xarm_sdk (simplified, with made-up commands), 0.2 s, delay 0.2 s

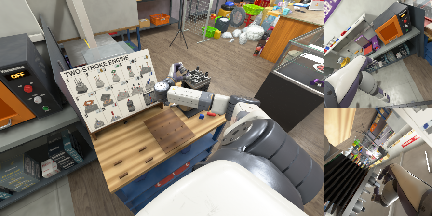R 487 -619 259, -36 -93 7, 93 -36 0, 13, tips 18 27 106, 18 67 108, 6 44 74, -10 40 66, -21 39 60. L 394 467 515, 0 0 -100, -100 0 0, 96, tips 15 12 123, 21 -106 124, 4 -106 125, -13 -107 122, -28 -104 102. Base. Head -44 47. Camera 107 -56 685, 49 -48 -73, -70 -72 0
right.set_servo_cartesian([487.2, -619.1, 258.5, -3.7, 86.2, -115.1])
right.set_gripper_position(119)
right.move_thumb(17.6, 27.2, 106.4)
right.move_index(17.6, 67.1, 107.8)
right.move_middle(6.4, 44.0, 73.8)
right.move_ring(-9.9, 40.3, 66.1)
right.move_little(-21.5, 39.0, 59.6)
left.set_servo_cartesian([394.2, 467.0, 514.8, -180.0, 0.0, -90.1])
left.set_gripper_position(850)
left.move_thumb(15.0, 12.0, 123.1)
left.move_index(21.1, -105.6, 124.2)
left.move_middle(4.0, -106.2, 125.3)
left.move_ring(-12.6, -106.9, 121.5)
left.move_little(-28.2, -104.4, 102.2)
base.move(0.0, 0.0, 0.0)
head.move(-44.1, 46.9)

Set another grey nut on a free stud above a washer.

right.set_servo_cartesian([494.2, -601.6, 272.3, -3.6, 86.2, -115.0])
right.set_gripper_position(122)
right.move_thumb(17.5, 27.1, 106.4)
right.move_index(17.0, 67.5, 108.1)
right.move_middle(6.4, 43.9, 73.3)
right.move_ring(-10.0, 40.4, 66.3)
right.move_little(-21.2, 39.0, 59.7)
left.set_servo_cartesian([394.3, 467.2, 514.7, -180.0, 0.0, -90.1])
